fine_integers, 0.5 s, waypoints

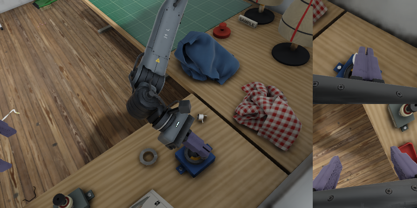R 535 -8 955, -1 23 -97, 95 31 7, 94. L 530 491 868, 43 72 -54, 86 -51 0, 3. Base. Camera 772 414 1408, -60 -7 -79, 1 100 -10
53492,-830,95540,-17402,-24282,-2758,9400,53017,49111,86824,-20867,-11937,-11480,259,0,0,0

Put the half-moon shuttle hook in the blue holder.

53475,-801,95536,-17396,-24278,-2764,9400,51593,46943,85455,-18412,-14276,-10166,23,-4,-7,1
